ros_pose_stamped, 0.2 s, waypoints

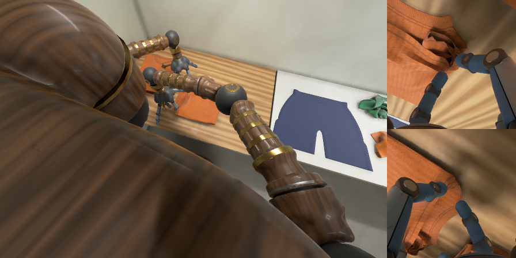R 333 417 871, 7 -23 -97, -2 97 -23, 27, tips 0 -23 179, 146 0 157, 0 23 179, -146 0 157. L 566 495 869, -2 -27 -96, -2 96 -27, 26, tips 0 22 179, 145 0 158, 0 -23 179, -146 0 158. Base. Head 38 70. Camera 78 40 1657, 26 20 -94, 61 -79 0
right_pose: {position: {x: 0.3325, y: 0.4174, z: 0.8712}, orientation: {x: -0.014, y: 0.992, z: -0.118, w: 0.033}}
right_gripper: {position: 0.0266}
right_thumb: {thumb_x: 0.0000, thumb_y: -0.0232, thumb_z: 0.1790}
right_index: {index_x: 0.1460, index_y: 0.0000, index_z: 0.1572}
right_middle: {middle_x: -0.0001, middle_y: 0.0230, middle_z: 0.1788}
right_ring: {ring_x: -0.1457, ring_y: 0.0000, ring_z: 0.1573}
left_pose: {position: {x: 0.5662, y: 0.4946, z: 0.8694}, orientation: {x: 0.009, y: -0.990, z: 0.138, w: 0.013}}
left_gripper: {position: 0.0257}
left_thumb: {thumb_x: 0.0000, thumb_y: 0.0225, thumb_z: 0.1788}
left_index: {index_x: 0.1455, index_y: 0.0000, index_z: 0.1576}
left_middle: {middle_x: -0.0001, middle_y: -0.0228, middle_z: 0.1788}
left_ring: {ring_x: -0.1456, ring_y: 0.0000, ring_z: 0.1577}
base: {forward: 0.0000, left: 0.0000, turn_left: 0.000}
head: {pan: 0.656, tilt: 1.227}

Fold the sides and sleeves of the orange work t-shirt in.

right_pose: {position: {x: 0.3331, y: 0.4172, z: 0.8878}, orientation: {x: -0.016, y: 0.994, z: -0.102, w: 0.034}}
right_gripper: {position: 0.0268}
right_thumb: {thumb_x: 0.0000, thumb_y: -0.0240, thumb_z: 0.1787}
right_middle: {middle_x: -0.0001, middle_y: 0.0232, middle_z: 0.1788}
right_ring: {ring_x: -0.1458, ring_y: 0.0000, ring_z: 0.1572}
left_pose: {position: {x: 0.5655, y: 0.4945, z: 0.8872}, orientation: {x: 0.009, y: -0.992, z: 0.122, w: 0.015}}
left_gripper: {position: 0.0255}
left_index: {index_x: 0.1458, index_y: 0.0000, index_z: 0.1573}
left_middle: {middle_x: 0.0005, middle_y: -0.0233, middle_z: 0.1786}
left_ring: {ring_x: -0.1458, ring_y: 0.0000, ring_z: 0.1575}
